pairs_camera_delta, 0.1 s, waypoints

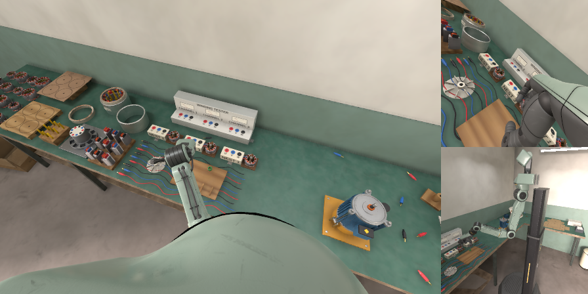R -163 57 913, -1 56 83, 2 -83 56, 32, tips 22 21 131, 21 92 133, 8 52 89, -13 48 80. Base. Head 19 54. Camera 923, 0 -58 -81

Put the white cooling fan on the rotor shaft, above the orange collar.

position x=-77 y=+4 z=+52 rotation rx=+0.6 ry=-1.0 rz=-1.9 grip=-1 thumb thumb_x=+0 thumb_y=+0 thumb_z=+0 index index_x=+0 index_y=+0 index_z=+0 middle middle_x=+0 middle_y=+0 middle_z=+0 ring ring_x=+0 ring_y=+0 ring_z=-1 | base forward=+0 left=+0 turn_left=+0.0 | head pan=-0.2 tilt=+0.0
